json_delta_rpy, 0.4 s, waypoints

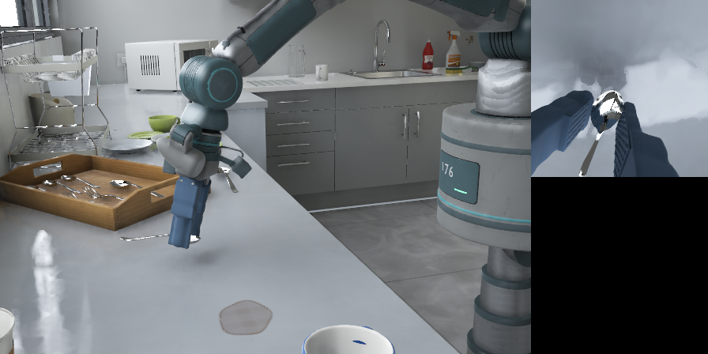R 788 206 45, 25 3 -97, 43 89 14, 27. Camera 867 1045 371, -24 -93 -27, -97 26 -3

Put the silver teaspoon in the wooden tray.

{"arm": {"position": {"x": 0.1, "y": -1.2, "z": 19.3}, "rotation": {"roll": -0.1, "pitch": 0.3, "yaw": 0.3}, "grip": 0.00}}
